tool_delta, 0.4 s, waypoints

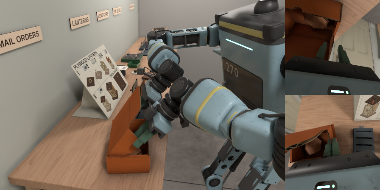R -35 417 706, -66 75 -4, -6 -1 100, 2. L -19 408 506, -67 74 -4, 3 -2 -100, 36. Base. Camera 549, 0 45 89, 100 1 0

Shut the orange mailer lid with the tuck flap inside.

R500500500500500500503 L497523478513491530524 B500500500
